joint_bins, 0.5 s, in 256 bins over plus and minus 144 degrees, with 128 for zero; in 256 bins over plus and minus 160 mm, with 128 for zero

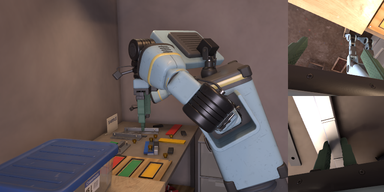R joints 112 67 -112 60 -79 72 -7, 488 -624 24, 0 0 -100, -3 -100 0, 22. L joints 169 73 -108 119 -56 115 -129, 311 368 365, 0 1 -100, 0 -100 -1, 110. Torso joints 453. Base. Camera 160 1282 589, 16 -97 -17, -99 -16 -3

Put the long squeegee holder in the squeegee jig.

131 129 129 130 126 131 129 0 128 128 128 128 128 128 128 255 128 128 128 128
